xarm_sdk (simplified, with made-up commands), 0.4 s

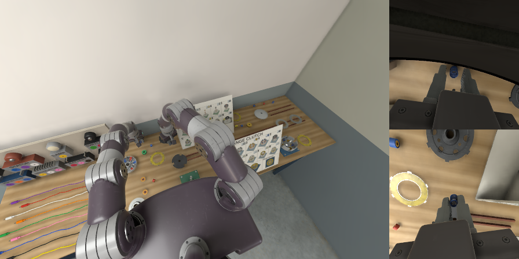R 495 -31 949, 0 0 -100, 35 -94 0, 14. L 623 179 877, 16 0 -99, 1 -100 0, 29. Base. Camera 12 -24 1755, 54 -20 -82, -34 -94 0
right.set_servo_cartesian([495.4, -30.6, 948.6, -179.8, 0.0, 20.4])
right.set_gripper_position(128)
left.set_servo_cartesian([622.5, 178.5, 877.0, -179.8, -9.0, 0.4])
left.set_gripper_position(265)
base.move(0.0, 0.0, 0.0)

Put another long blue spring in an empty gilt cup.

right.set_servo_cartesian([495.6, -30.6, 948.4, -179.8, 0.0, 20.4])
right.set_gripper_position(54)
left.set_servo_cartesian([622.8, 178.4, 875.5, -179.8, -9.1, 0.4])
left.set_gripper_position(57)
base.move(0.0, -0.1, 0.0)
